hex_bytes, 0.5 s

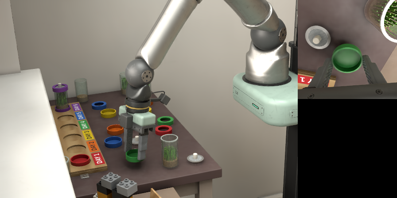R -71 612 1203, -12 99 -9, 60 0 -80, 54. Camera 659, -2 36 93, 100 5 0

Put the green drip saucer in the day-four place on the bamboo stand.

77925076B82680D98A880
